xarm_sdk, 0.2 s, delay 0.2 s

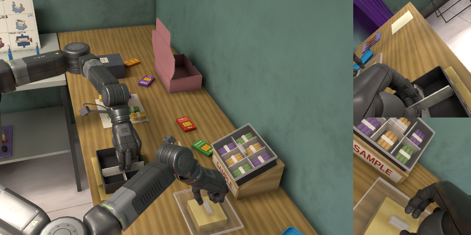R 652 -299 81, 4 0 -100, 100 4 4, 26, tips 15 26 125, 24 67 126, 7 67 125, -10 40 66, -22 39 60. L 453 -87 63, 0 -10 -100, -11 99 -10, 0, tips 15 -38 125, 24 -52 126, 7 -54 125, -10 -42 56, -22 -42 51. Base. Camera 332 -930 853, 26 77 -58, 95 -29 4
right.set_servo_cartesian([652.3, -299.1, 80.8, 177.9, -0.1, 92.1])
right.set_gripper_position(231)
right.move_thumb(15.1, 25.8, 124.7)
right.move_index(23.5, 67.0, 125.6)
right.move_middle(6.5, 66.7, 124.9)
right.move_ring(-9.9, 40.1, 65.8)
right.move_little(-21.7, 39.2, 60.0)
left.set_servo_cartesian([453.1, -87.2, 63.0, -174.4, -0.7, -173.9])
left.set_gripper_position(2)
left.move_thumb(14.6, -38.0, 124.6)
left.move_index(24.2, -52.4, 125.8)
left.move_middle(6.5, -53.9, 125.3)
left.move_ring(-10.3, -42.0, 56.0)
left.move_little(-21.9, -41.5, 51.4)
base.move(0.0, 0.0, 0.0)

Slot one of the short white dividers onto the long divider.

right.set_servo_cartesian([652.5, -299.0, 80.9, 177.9, -0.1, 92.1])
right.move_thumb(15.3, 25.9, 124.7)
right.move_index(23.3, 67.2, 124.9)
right.move_middle(6.5, 66.9, 125.0)
right.move_ring(-9.9, 40.1, 65.6)
right.move_little(-21.5, 38.7, 59.7)
left.set_servo_cartesian([452.7, -87.4, 70.3, -178.0, -0.5, -175.4])
left.set_gripper_position(68)
left.move_thumb(14.6, -35.5, 124.6)
left.move_index(24.2, -57.8, 125.8)
left.move_middle(6.6, -58.2, 125.2)
left.move_ring(-10.3, -41.0, 58.0)
left.move_little(-21.6, -40.5, 53.4)
base.move(0.0, -0.2, 0.0)
